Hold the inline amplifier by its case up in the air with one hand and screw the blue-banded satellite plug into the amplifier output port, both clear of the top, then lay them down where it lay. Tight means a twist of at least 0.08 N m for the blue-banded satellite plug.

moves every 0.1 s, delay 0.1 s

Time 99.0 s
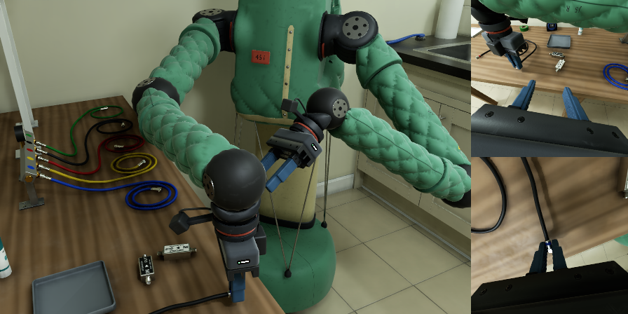C527 R502624379500600500480500598012e454579497 L513602428433553449453523585055e651639490

R476467496 L492501498502502499500
R469469495 L485502496503504499500
R463472496 L476505492505506498500
R460475499 L469506489507507496500
R459479502 L465507488509508496500
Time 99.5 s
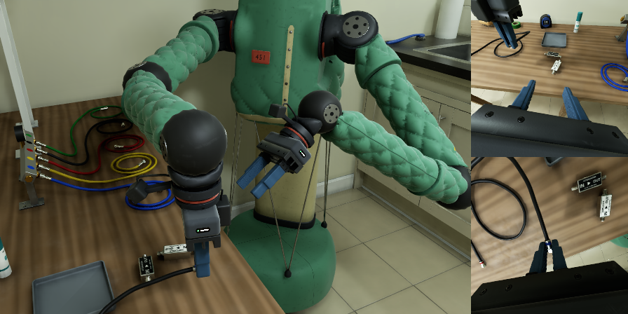C527 R487609377500600500480500598012e449570497 L506604425431558456460519589055e645638487

R456481505e491494501 L462508487509509495500
R459484508 L461509486509510495500
R460487510 L460509486509510495500
R467490510 L463509487508509495500
R475493509 L467509488507508495500
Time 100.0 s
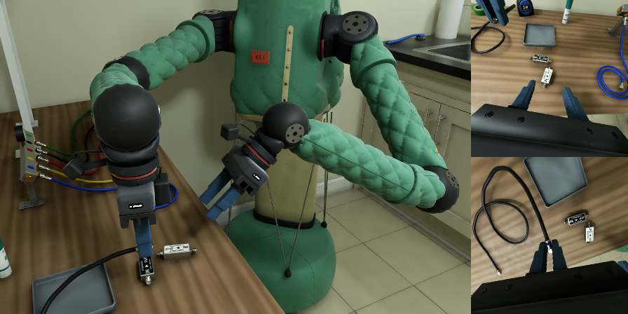C527 R466601379500600500480500598012e436567501 L485610417431570479477506597055e625632476

R485495506 L473510490505506496500
R493497504 L480511492503504498500
R498497503 L486510495502502499500
R499498502 L491507497
L495504500
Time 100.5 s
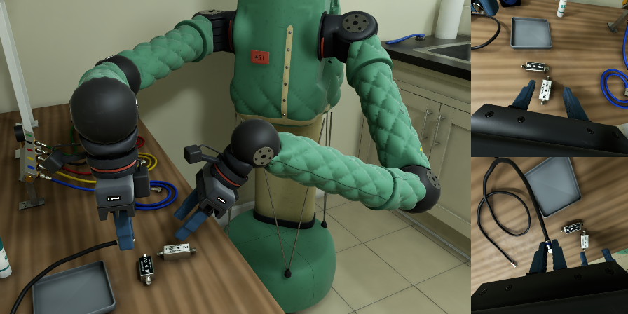C527 R460600381500600500480500598012e430566504 L474616412434574491485500599055e611629471

L498501501
hold
R499498502
L499498501
hold
R500499502
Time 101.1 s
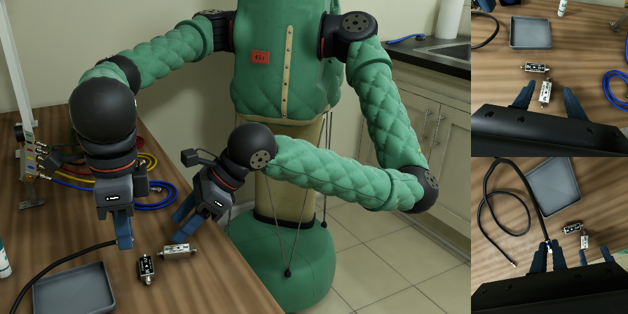C527 R460600381500600500480500598012e430566504 L473617412434574490485500599055e610629471

hold
hold
hold
L500504501
L501511501
L501519500
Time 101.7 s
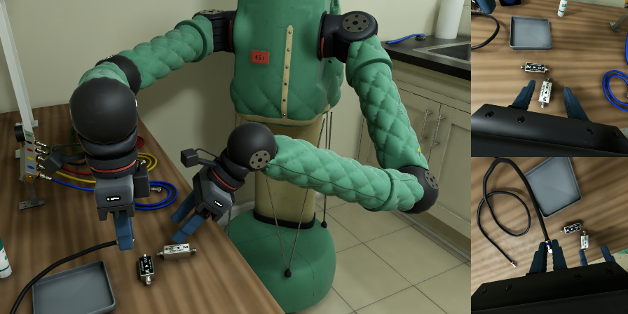C527 R460600381500600500480500598012e430566504 L473618412434574490485500599055e610629471

R500498502 L500522499e496513507
L500520500e495512507
L500516501
L500510501
L500507501
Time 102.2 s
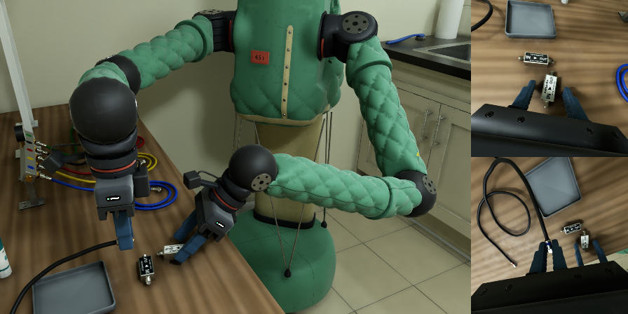C527 R460600381500600500480500598012e430566504 L474628411434574490485500599055e612634475

L500503501
hold
L499501501500501499500
L499501501500501499460
L499501501500500499460
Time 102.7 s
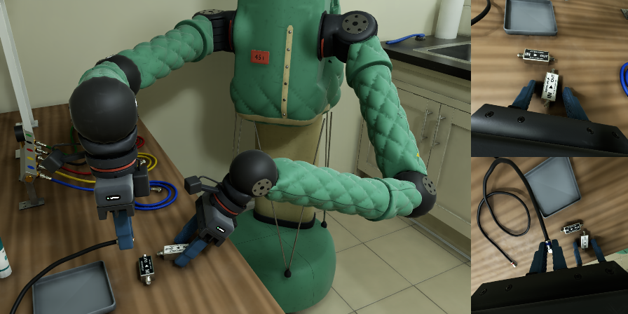C527 R460600381500600500480500598012e431566504 L474630411433574490485500599054e612635475

L499501501500500500460
L499501501500500500460
L499501503500500500476
hold
hold
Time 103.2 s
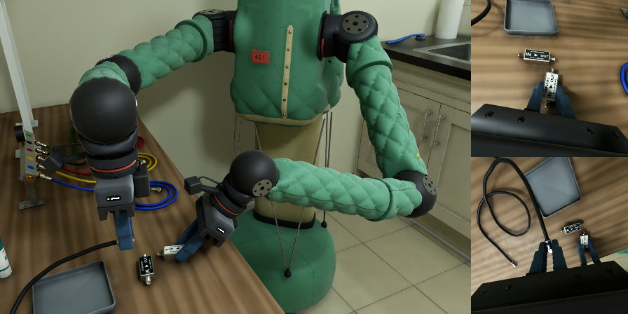C527 R460600381500600500480500598012e431566504 L474630411433574490486500599024e612635475

L499501502
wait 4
L499497502
L499491502
L499482501
L500473501502500500500
L503469500506500501500
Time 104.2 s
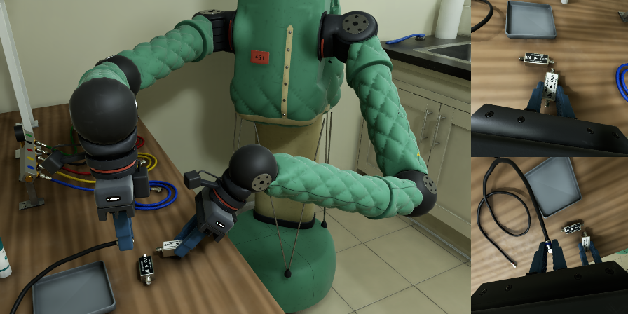C527 R460600381500600500480500598012e430566504 L474626411434574491486500599024e612634474

L505469498511500501500
R500499502499500500500 L508472495517501502500
R500499502497501500500 L510475493521501504500e483493494
R501500504493501499500 L513478493525500504500e482495495
R503500505488501497500 L514479492528500504500e481494495
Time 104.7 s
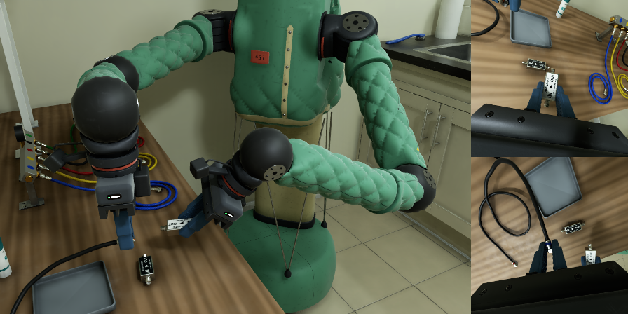C527 R460600381500600497481503598012e429567504 L478612408431571512487471595024e608627470

R503499507483501496500 L513480492528500504500
R505499509479502495500 L514483491528500504500
R506499510477502495500 L514485491528500504500
R506500509476502495500 L514487490528500505500
R506499509476501495500 L514489490527500505500
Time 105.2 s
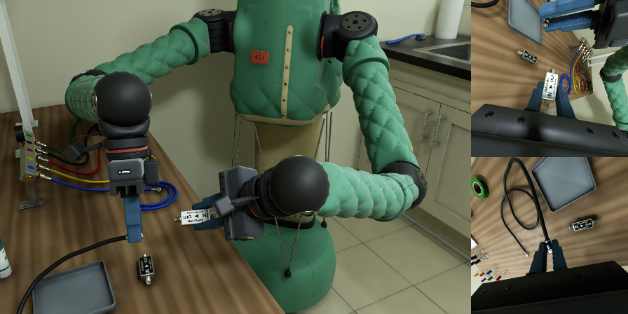C527 R463601384505594467485534593012e410578516 L485604404427554542490430571024e601625468

R506498510475501496500 L515490489528501504500
R507497510476502496500 L512491490526501504500
R508498510478502496500 L510492490525500504500e478498499
R509498509482501497500e494530515 L506495492520500503500e479499499
R511497507486500498500 L502496493516500502500
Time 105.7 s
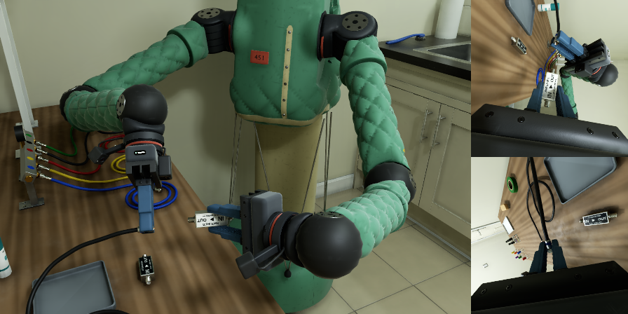C527 R467600389509569428491572568012e395593530 L492599397424519562497403526024e595625468

R513498505492500499500 L498497495509500501500
R515498504 L496498498505500501500
R515499504499500500500 L496498500
R514499503 L498498501
R511498503
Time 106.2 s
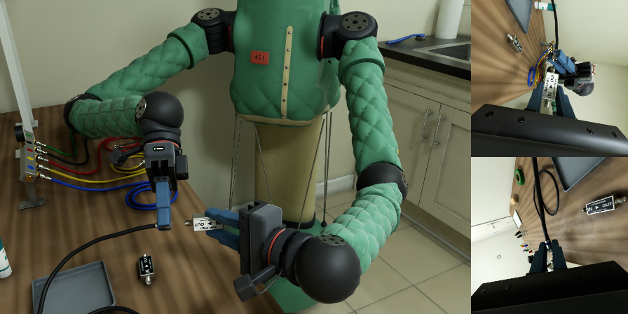C527 R474600391510561421492579560012e396600532 L491599395424510565498401513024e590625468

R509498503
hold
hold
R500498501 L499498501
hold
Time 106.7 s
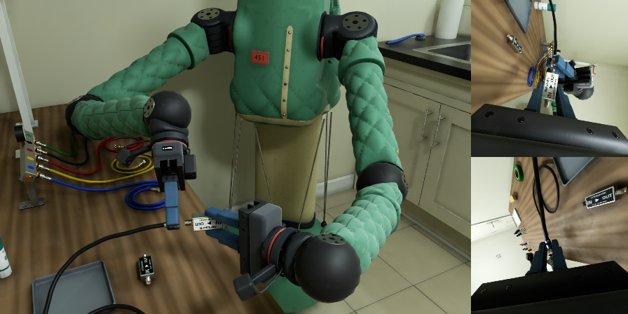C527 R476600392510561421492579561012e397601531 L491599395424510564498401513024e590625468

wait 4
R501499501 L501498502
hold
hold
hold
R501497501
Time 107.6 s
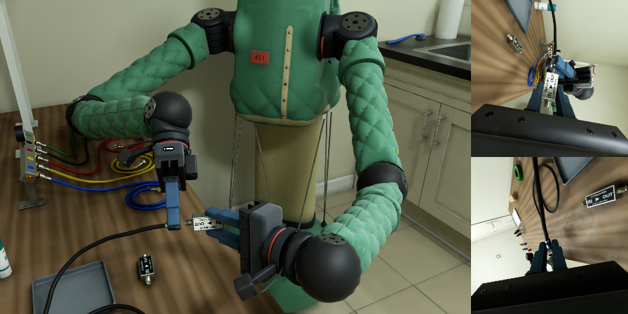C527 R477600391510561421492579561012e397601531 L491599395424510564498401513024e590625468

R502496501
hold
R502498502
R502498502
R503498501
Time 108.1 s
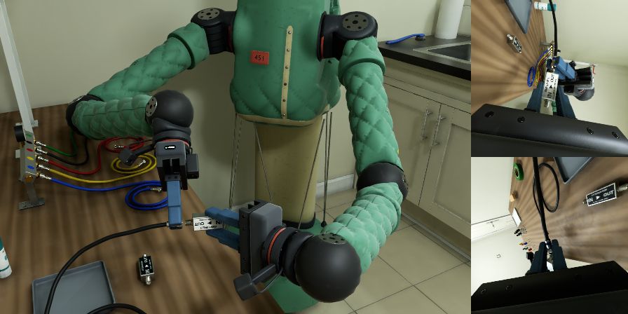C527 R478600392510561421492579561012e398601531 L491599395424510564498401513024e590625468

R502498501
R502499502
R502499502
hold
hold
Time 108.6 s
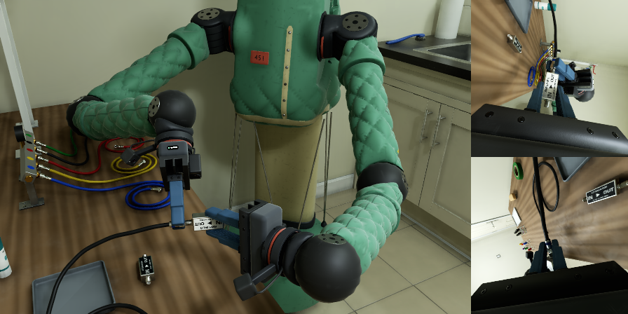C527 R479600392510561421492579561012e398601530 L491599395424510565498401513024e590625468

R501498502
hold
hold
R500499501
R499499500
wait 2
R501498501
hold
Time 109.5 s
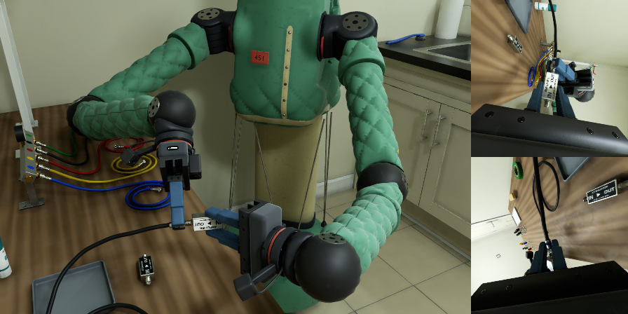C527 R479600391510561421492579561012e398601530 L491599395424510564498401513024e590625468

R502499501
hold
hold
L500498502
hold
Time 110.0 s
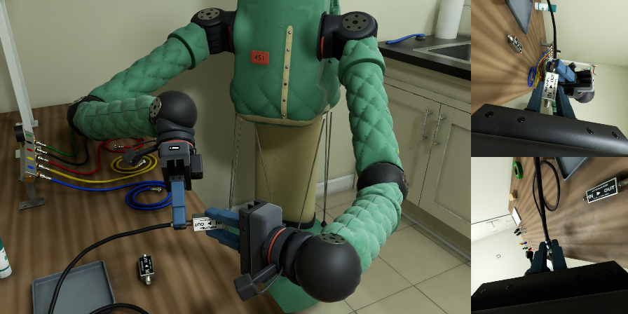C527 R479600391510561421493579561012e399601530 L491599395424510564498401513024e591625468

hold
R501498502
R502497502 L500497502498501500500
R503497502505500501500 L500498501490500499500
R502498502510500501500 L500498500481500497500
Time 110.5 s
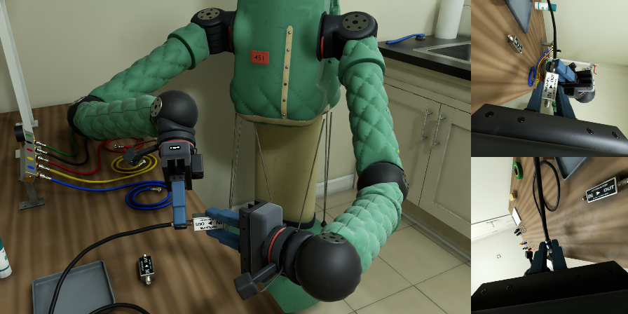C527 R480600391510562422493579561012e399601530 L491599395424512564498401516024e591625468

R502498502515500502500e513480483 L500498500473500496500
R502498503518500502500 L499498500467500495500
R502498503519499503500 L500497500466500495500
R502498503519499503500 L500497500465500495500
R501498502518500502500 L499498501466500496500e512494497
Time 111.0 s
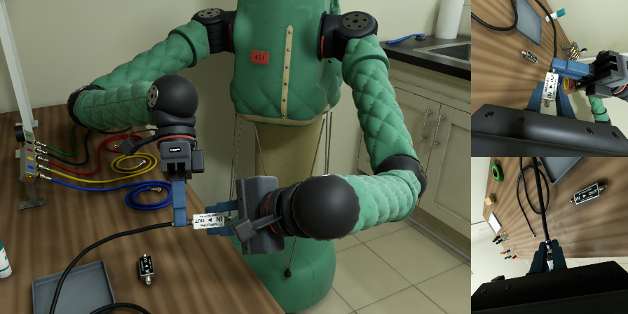C527 R480600392507582443490558581012e404591523 L491599394427548548491423564024e599618465

R501498502518500502500 L499498501466500495500
R501499503518500503500 L499499501466501495500
R502498503519500503500 L499498501466501495500
R501498502519500502500 L499498502466501496500
R501498502518500502500 L499498502466501496500e516504504
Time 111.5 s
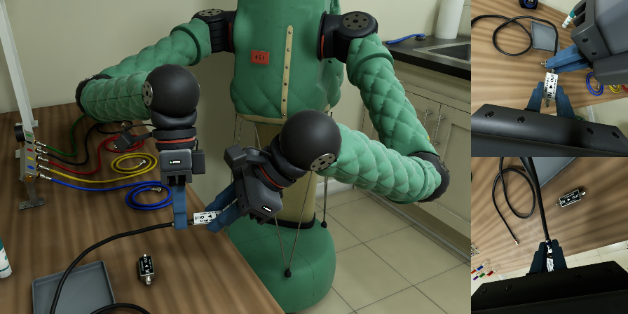C527 R480600392503596474488526596012e414581513 L491599394432573508486477596024e611616465

R501498502517500502500 L499498502466501495500
R501498502518500502500 L499498502466501495500
R501498503518501503500e539478482 L498498502467502495500
R501498503518501503500e542472481 L499499502467502495500
R501497502518500502500e547472482 L498498502466501496500
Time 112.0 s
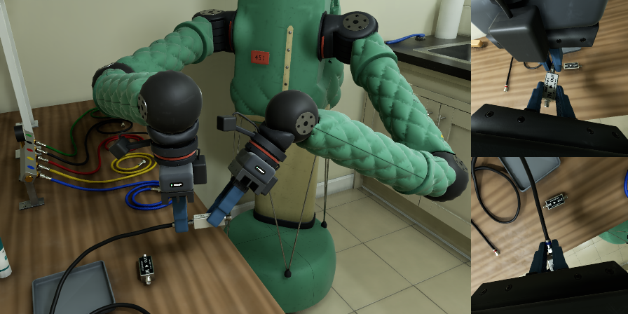C527 R480601393499600504487496599012e429571504 L491599394438571466487533593024e623618467

R501497502517500502500e552474482 L499499502467501496500
R501498503515501502500e554479484 L498499501471501495500e506508506
R500496503513501502500e553481486 L498498501476502496500e506512508
R498497503e539488490 L498499501486502498500
R496497502502501500500e525495495
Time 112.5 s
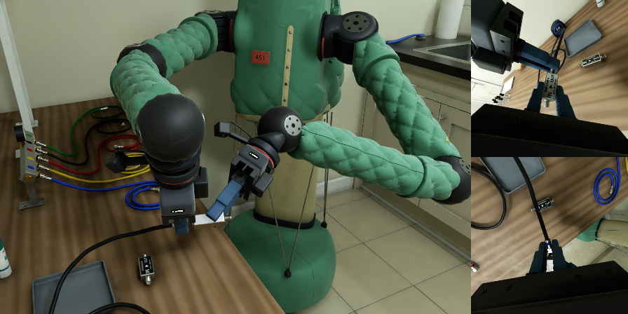C527 R480601393495594535488465593012e448558498 L491599394442544432492580559024e631623472

R495496502e519498496
L499499503
L501501503
hold
R498498502500500500500
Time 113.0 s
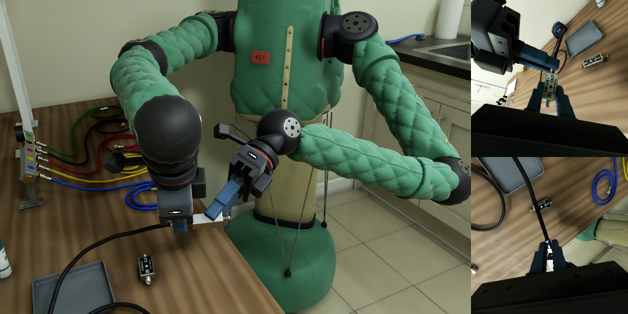C527 R479600393496593535488464593012e449556497 L491599394441543432492581558024e631624473

R499498502
R501498503500500500510
hold
hold
L500499501
R500498502499500500500 L500498501502500500500
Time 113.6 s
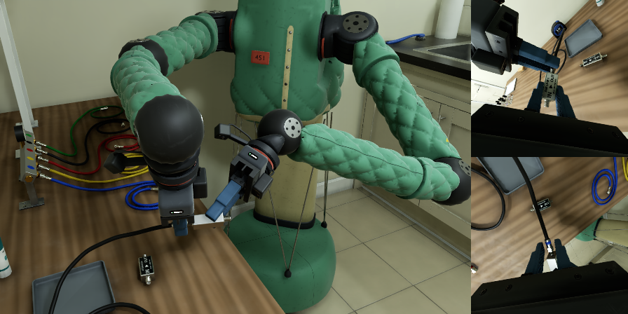C527 R480600393496593536488464593022e449556497 L491599394441543432493581558024e632624473

R499498501494500499500e500500500 L499497502512500502500
R499498501487500498500e478496505 L499496503525499504500
R497498501480500497500 L498495503539499506500
R499499501475500496500 L498495503549500507500
R500498500473500496500 L500495501553501508500e462490486
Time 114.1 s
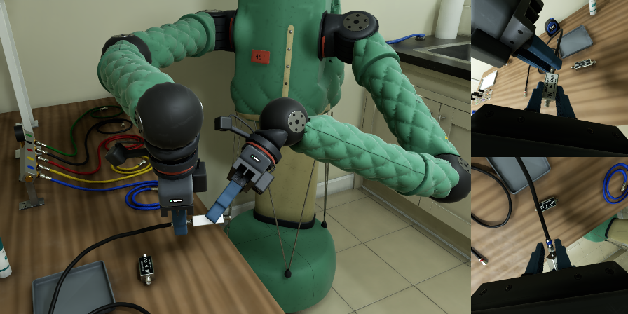C527 R479600393497598519488481597022e435554502 L491599394439561449489557582024e627620469

R501498500472500496500 L501496500556501508500e457494488
R501499500473500495500e459521521 L501499500556500508500e455497491
R500499500473500495500 L500497499555500508500
R500499499473500496500 L499500500553500508500
R500497500473500496500 L499500501553500508500
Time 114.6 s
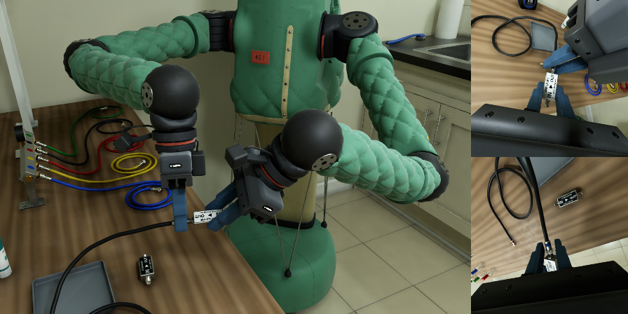C527 R480601392503596471488529595022e409559515 L491598394430568520488460591024e609616464

R500499500474500496500 L499500503551500508500
R500498500476500496500 L499500504547500507500e462512505
R501499500480499497500 L499500504539500506500e468513506
R501498500485499497500 L499500504530500505500e475511505
R500499501490500498500 L500498503519500503500
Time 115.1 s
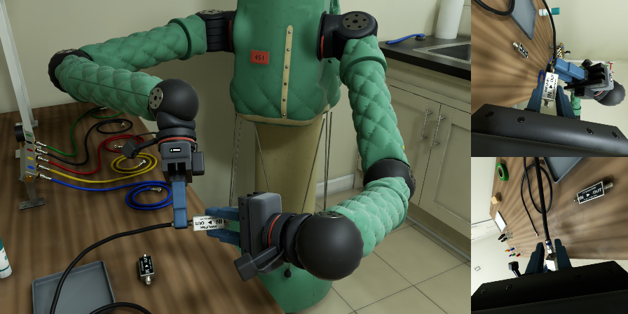C527 R480600391508576435491565575022e395568526 L491599394424525561495405532024e593622467

R500499501494500499478 L500498502511500502500
R500498501 L500497502505500501500
hold
hold
R500498501501500500500 L500499501498501500500
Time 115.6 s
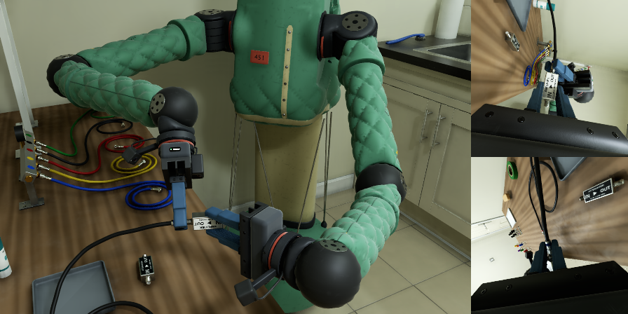C527 R480600391510566426492575566011e392571528 L491599395424505564499400506024e590626469

R500498501504500501500 L500499501490501498500
R500498502509500501500 L500498500481500497500
R501497502513500502500 L501498500472500495500
R501498503516500503500 L500498500468500495500
R501498503517500503500 L501498501466500495500
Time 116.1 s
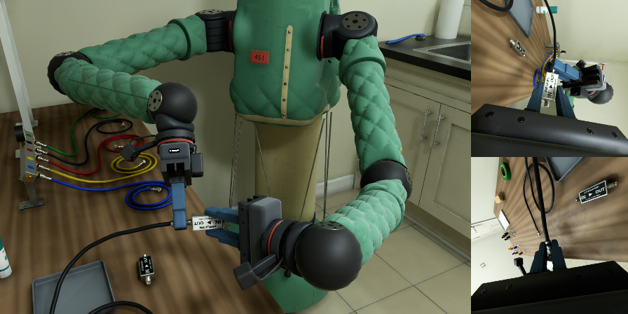C527 R480601391509575434491567574011e395568526 L491599394424522561496405530024e593622467

R501498503517500503500 L500499501466500494500
R501498502516500503500 L500498501467501494500e512490496
R500498503516500503500 L500499501467501494500
R500498503516500502500 L499499501467501495500
R500497503517500502500 L500498501467501495500
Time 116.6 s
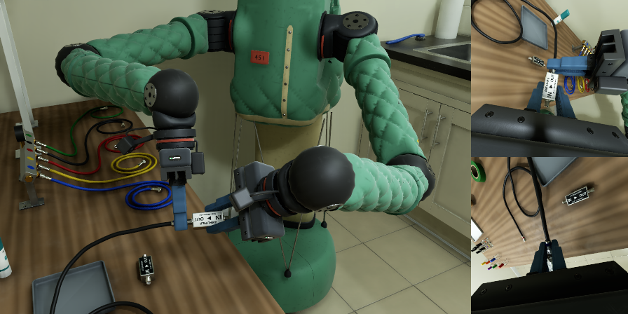C527 R480601392505591460489541591011e405561518 L491599394428560534489441580024e604617465

R500497503517500503500 L500499502467501495500
R500498503516500503500 L500499502468501495500e515502503
R500498503516500503500 L499499502467500494500
R499497502516500503500 L498499502467500495500
R500497502516500503500 L499499502468501495500
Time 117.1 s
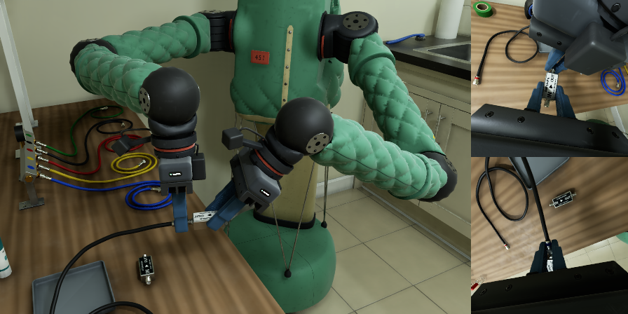C527 R480601392502599490488510599011e418557510 L491599394434574491486500599024e617617466

R500497503516500503500 L499500502468501495500
R500497503514501502500 L499500502471502495500
R500498503511501501500 L499501501476502496500
R500497502506501501500 L498501501487501498500
hold
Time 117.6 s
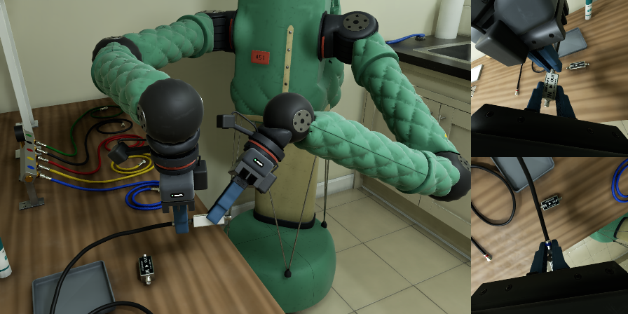C527 R480601393498599517487483598011e434555502 L491599394438563452489554584024e627619469

hold
hold
L499500502
R501497501500500499512
hold
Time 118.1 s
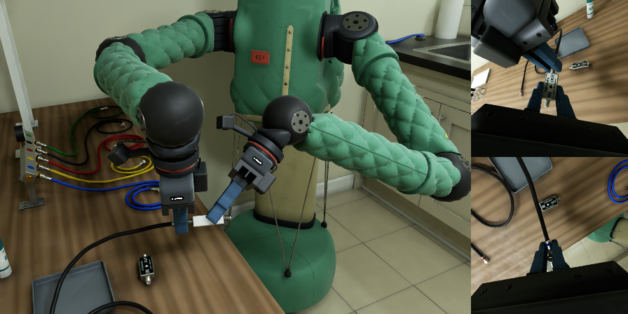C527 R480601393497598519488481597011e435555502 L491599394439561449489557581024e628619469

L499500502
hold
hold
R499499501495500500500 L499497501509500501500e488502498
R499498501489500499500 L499495502522500503500
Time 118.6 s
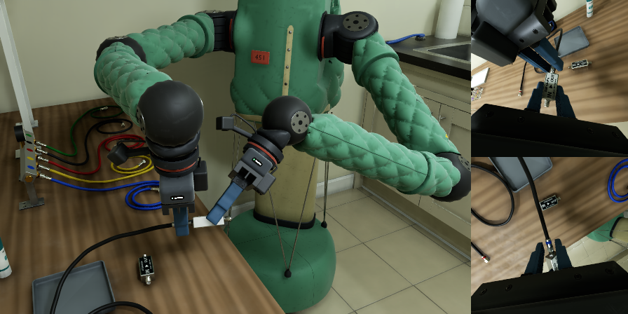C527 R480601393498598519488481597023e435555502 L491599394439561450490556582024e628619469

R498498500482500497500 L498495503536500505500
R498498500476500496500 L499494502548499507500
R499498500473500496500 L499496501555500508500
R500498500472500496500 L500497500556500508500e453498492
R501498499472500496500 L500499500556500508500
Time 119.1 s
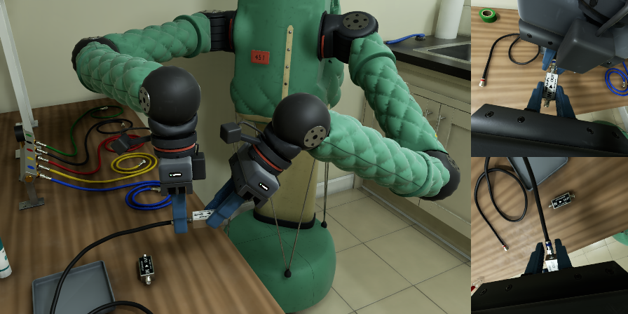C527 R480601392501599485487515598023e416557511 L491598394433574499487490599024e615616465

R500498499472500495500 L500500500556500508500
R500498500474500495500 L499500501552500508500
R499498500475500496500e476521519 L499501503550500508500
R500497500478500497500 L499500504543500507500e466513507
R500498501483500497500e489518510 L500499504534500505500e472515506
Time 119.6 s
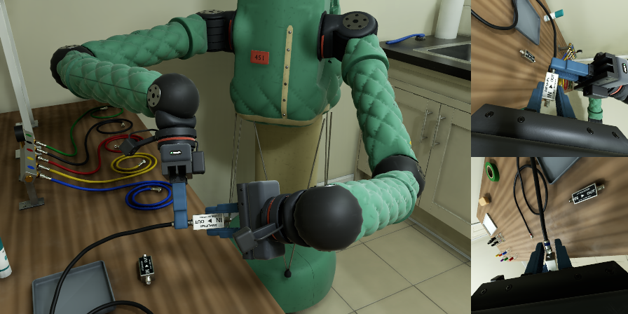C527 R480601391507583444490556582023e397564523 L491599394426540553493415553024e596619465

R501501501489500498500 L499500504523500503500e480512504
R501497500493499499478 L499497502514500503500
R500498501496499500500 L500498502507500502500
R499499501498500500500
R499498501
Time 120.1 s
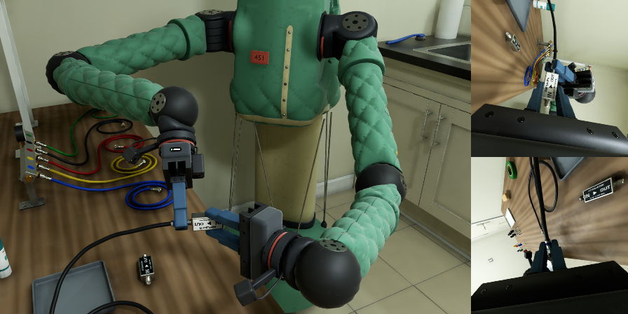C527 R480600391510567426491575566010e392569528 L491599395424505565499400507024e590626469

hold
R500498501503500500500 L500498501493501499500
R500498502508500501500 L500498500483501497500
R500497502513500502500 L501497500474500496500
R500498503516500502500 L501498501469500496500
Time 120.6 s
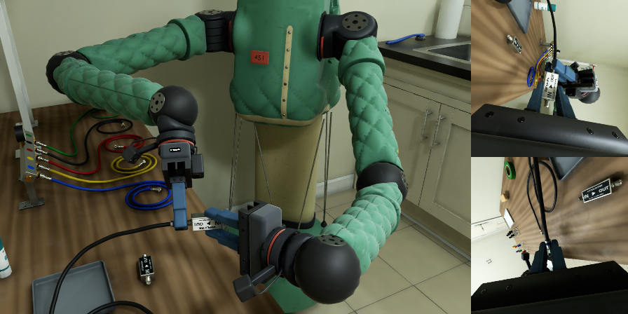C527 R480601391509570429491572569011e393568527 L491599394424513564498401517024e591624468

R501499503517500503500 L502498501466500495500
R500498502516500503500 L501498500466500495500
R500499502516500503500 L501499500467501495500
R499499502517500503500 L500499501466501494500
R500498502516500503500 L501498501467501494500e514495499
